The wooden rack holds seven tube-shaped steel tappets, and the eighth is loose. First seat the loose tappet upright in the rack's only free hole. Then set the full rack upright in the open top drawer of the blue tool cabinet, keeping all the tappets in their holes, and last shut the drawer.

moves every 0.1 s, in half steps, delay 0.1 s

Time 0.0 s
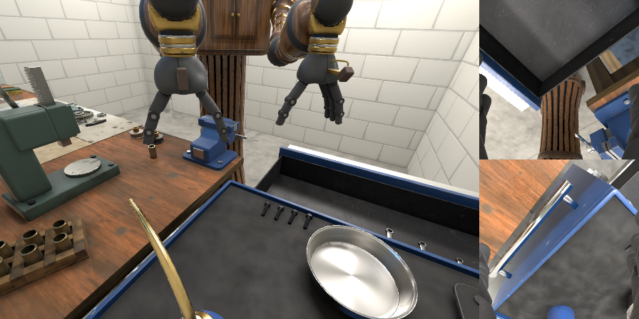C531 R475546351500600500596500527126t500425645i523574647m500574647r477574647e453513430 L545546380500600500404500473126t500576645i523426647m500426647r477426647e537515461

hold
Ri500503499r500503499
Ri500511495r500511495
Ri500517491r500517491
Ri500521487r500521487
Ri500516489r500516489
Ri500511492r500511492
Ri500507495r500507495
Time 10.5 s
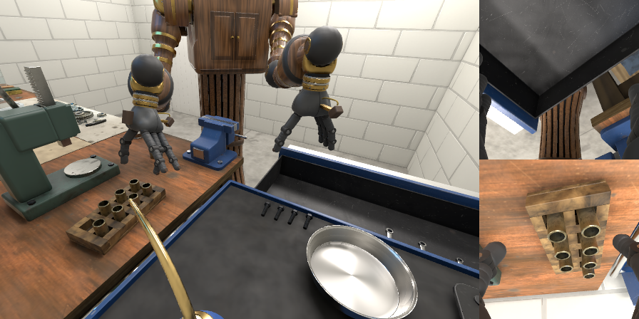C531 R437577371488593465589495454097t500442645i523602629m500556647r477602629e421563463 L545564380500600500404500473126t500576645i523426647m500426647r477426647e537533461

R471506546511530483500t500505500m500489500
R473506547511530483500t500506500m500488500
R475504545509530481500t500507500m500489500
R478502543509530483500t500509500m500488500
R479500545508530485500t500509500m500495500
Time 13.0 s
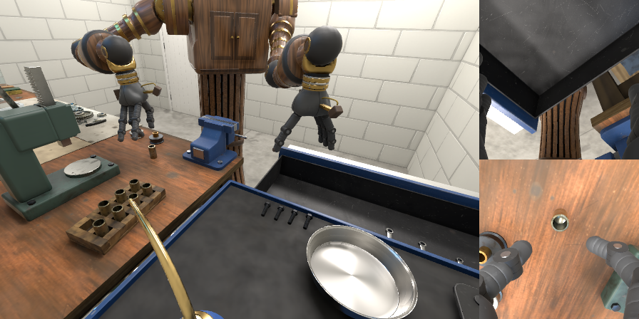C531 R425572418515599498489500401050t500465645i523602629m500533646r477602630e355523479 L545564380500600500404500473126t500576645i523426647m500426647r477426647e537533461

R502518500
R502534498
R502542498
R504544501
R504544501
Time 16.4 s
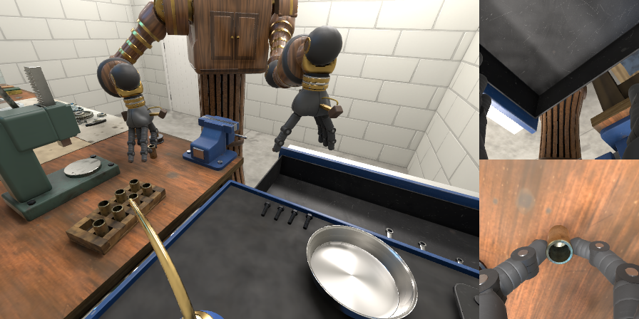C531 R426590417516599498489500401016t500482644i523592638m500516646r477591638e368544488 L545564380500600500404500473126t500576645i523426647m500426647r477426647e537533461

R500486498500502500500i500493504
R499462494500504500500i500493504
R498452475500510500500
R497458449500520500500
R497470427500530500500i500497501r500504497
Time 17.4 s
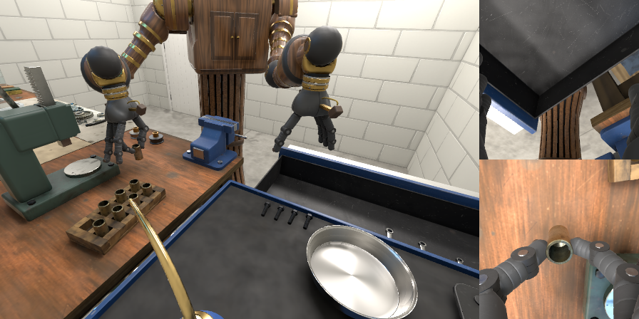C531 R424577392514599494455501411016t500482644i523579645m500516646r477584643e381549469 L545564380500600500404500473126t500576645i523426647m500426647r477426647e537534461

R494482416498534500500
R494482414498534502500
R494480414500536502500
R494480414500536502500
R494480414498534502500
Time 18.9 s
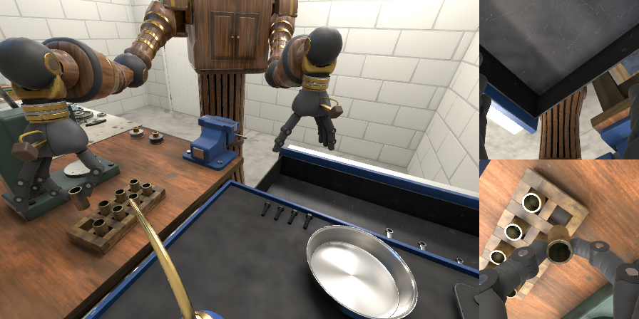C531 R421572334505599486405500470016t500482644i523579645m500516646r477583643e417530427 L545564380500600500404500473126t500576645i523426647m500426647r477426647e537533461

R500498500
hold
R500508498
R503524490
R504532488
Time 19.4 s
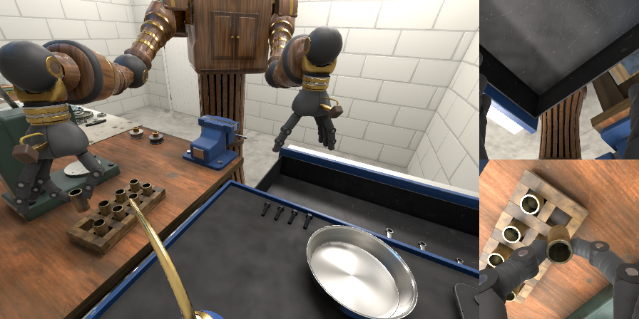C531 R420574334505599485404500471016t500482644i523579645m500516646r477583643e417530427 L545564380500600500404500473126t500576645i523426647m500426647r477426647e537533461

R501532494
R500524500
R500510502
R500500502
hold
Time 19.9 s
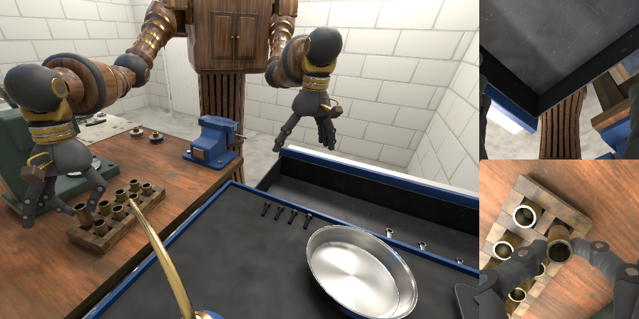C531 R421581332505599485404500471016t500482644i523579645m500516646r477583643e419529427 L545564380500600500404500473126t500576645i523426647m500426647r477426647e537533461

hold
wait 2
R500500500
R500502500
R500506500
R500508502
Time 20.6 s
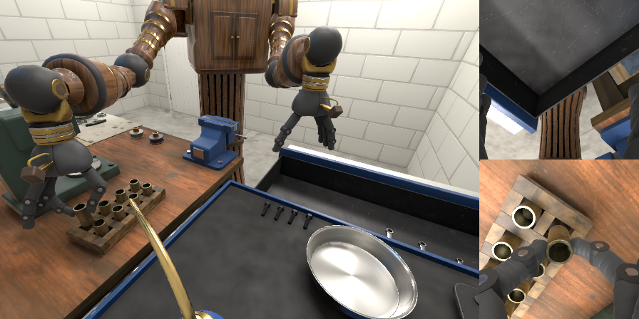C531 R421581332505599485404500471016t500482644i523579645m500516646r477583643e419529427 L545564380500600500404500473126t500576645i523426647m500426647r477426647e537533461

R502510502
R500510500
R500510500
R500508502
R500510502
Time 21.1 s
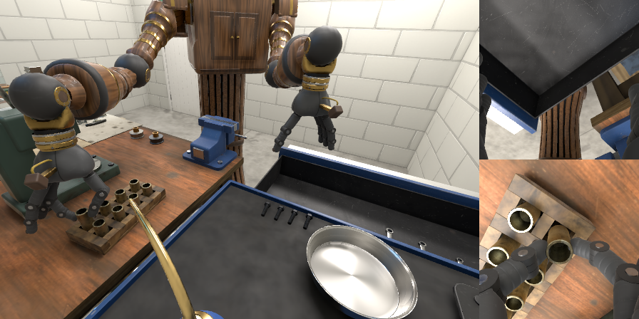C531 R421584332505599485404500471016t500482644i523579645m500516646r477583643e419529427 L545564380500600500404500473126t500576645i523426647m500426647r477426647e537533461

R500510500
R502508500
R502508502
R500510502
R500510500
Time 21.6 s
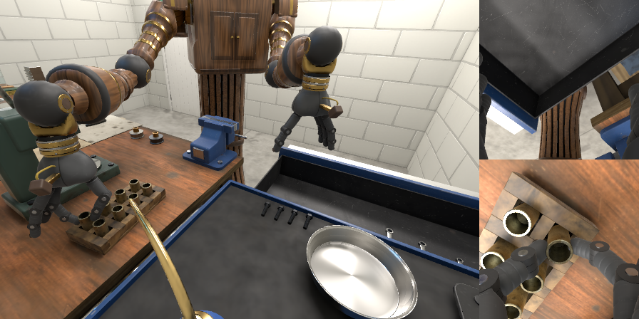C531 R421588332505599485404500471016t500482644i523579645m500516646r477583643e420530427 L545564380500600500404500473126t500576645i523426647m500426647r477426647e537533461

R500508500
R500512502
hold
R498500498500500500500
R498500500
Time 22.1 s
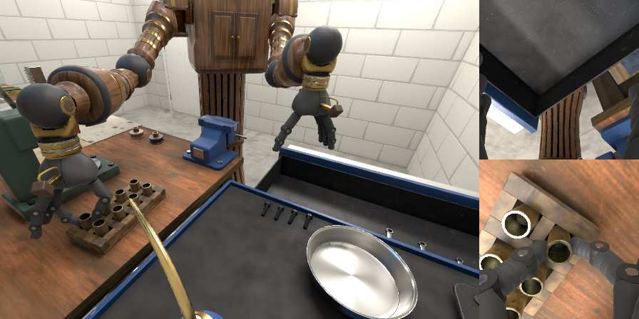C531 R421588332505599485404500471016t500482644i523579645m500516646r477583643e420530427 L545564380500600500404500473126t500576645i523426647m500426647r477426647e537533461

hold
hold
R500502502
hold
R500502500502500500500t500520491i500499500m500467482r500505497
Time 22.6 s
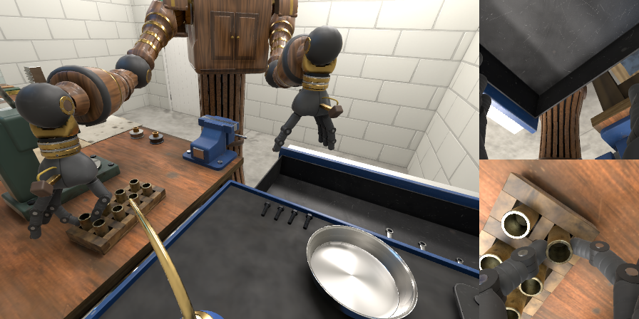C531 R421588332505599484404500471016t500482644i523579645m500516646r477583643e420530427 L545564380500600500404500473126t500576645i523426647m500426647r477426647e537533461

Rt500508497m500486495r500502499
R500498502t500499500i500501500m500501500r500499500
R500476502t500498500i500501500m500502500r500499501
R502450502t500497500m500503500
R508440511498512500500t500496500m500503500
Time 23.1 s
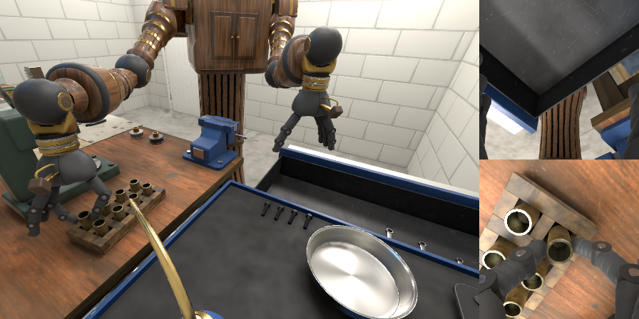C531 R421585332505599485404500471021t500480644i523579645m500519646r477584643e420530427 L545564380500600500404500473126t500576645i523426647m500426647r477426647e537534461

R517448525494524499500t500493500i500511494m500507500r500508495
R521464533492530499500i500514492r500510493
R523478536492534499500i500514492r500514490
R525488534492536499500i500513491r500509493
R525488534492536499500i500510492r500506495
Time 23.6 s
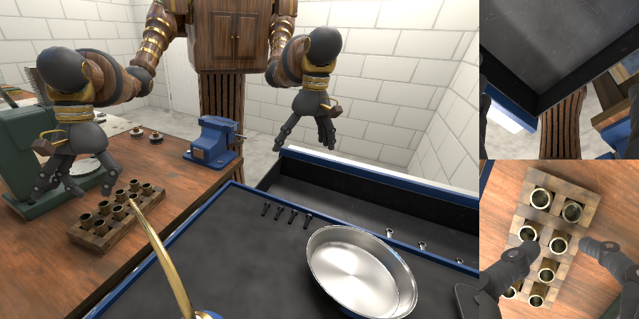C531 R426574340500598478400500496035t500473644i523593637m500526646r477594637e418539434 L545564380500600500404500473126t500576645i523426647m500426647r477426647e537533461

R525488534492534501500i500507494r500504497
R523486534492534503500t500499500r500504497
R522488531492532501500
R518490527494528501500i500501499r500504496
R515492520496520501500i500501499r500504496
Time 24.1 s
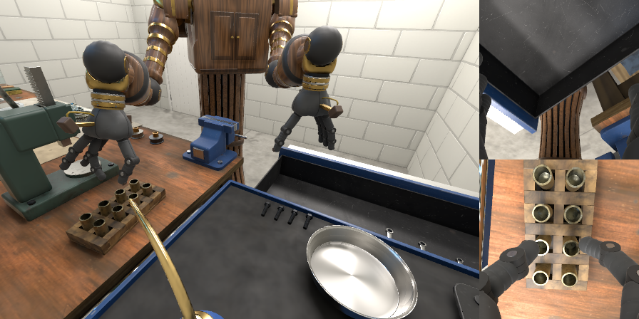C531 R432571348492595471404500528036t500472644i523602630m500526646r477599632e420548442 L545564380500600500404500473126t500576645i523426647m500426647r477426647e537533461

R512494514498514502500
R505496509498508502500
hold
hold
R500500500
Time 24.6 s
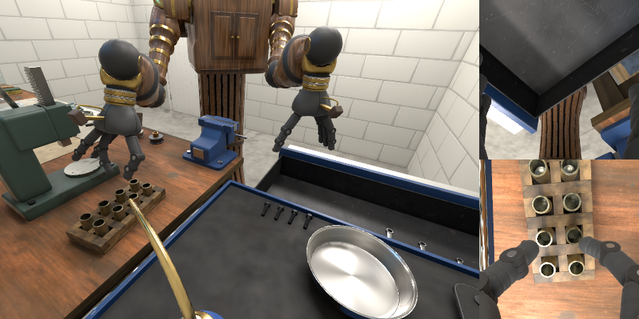C531 R434570351488595470407500537037t500472644i523602629m500526646r477603629e423551445 L545564380500600500404500473126t500576645i523426647m500426647r477426647e537533461

Rt500500501
Rt500494503i500497503m500506502r500497503
Rt500479505i500488509m500518503r500488509
Rt500464503i500479514m500534503r500478515
Rt500460499i500477514m500536500r500476515
Rt500471496i500482509m500531496r500482509
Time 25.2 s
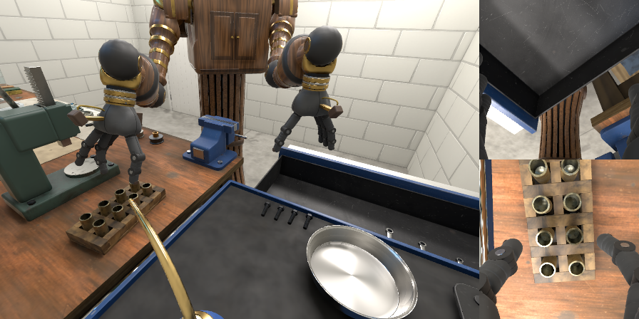C531 R434570351488595470407500537084t500449650i523588640m500550651r477588640e423551444 L545564380500600500404500473126t500576645i523426647m500426647r477426647e537533461

Rt500483496m500517496
Rt500490497
Rt500494498
R500502502t500501499i500495501m500497500r500496501
R500522502t500506502i500496502m500497501
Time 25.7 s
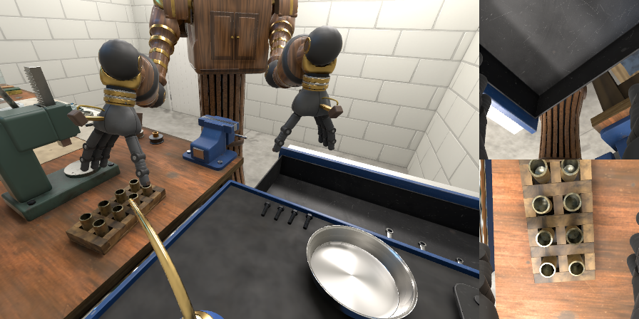C531 R434570351488595470407500537126t500424645i523574646m500573647r477574646e423551444 L545564380500600500404500473126t500576645i523426647m500426647r477426647e537533461

R500544500t500502499i500497500m500498500r500497500
R498558500502498500500t500506502i500496501m500497501r500496501
R498564500t500517504i500490502m500491502r500491502
R500566502t500501500i500501500m500499500r500499500
R500562502t500507502i500497501m500496501r500496501
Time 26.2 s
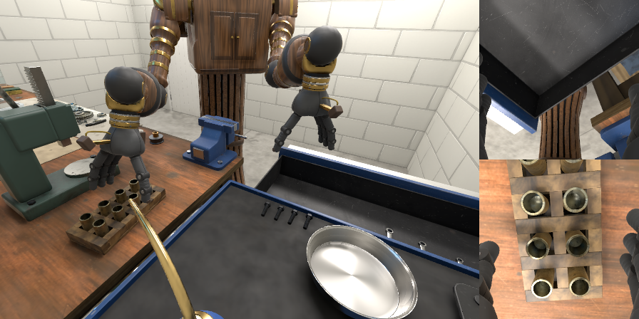C531 R434584351488595471407499536112t500436648i523565648m500566648r477565648e424554448 L545564380500600500404500473126t500576645i523426647m500426647r477426647e537533461

R500550502t500492496i500505498m500505498r500505498
R500538502
R500520500t500493497r500504499
hold
hold
